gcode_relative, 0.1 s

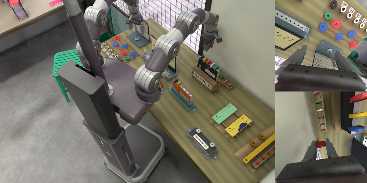R 617 -232 194, 9 -3 -100, -95 28 -9, 32. L 527 266 188, 0 0 -100, 0 100 0, 94. Base. Camera -425 -610 1239, 41 42 -81, 60 -79 -11

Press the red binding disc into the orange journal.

T1 G91 G1 X-6.6 Y0.1 Z19.7 A-0.1 B-0.3 C0.0 S0.0
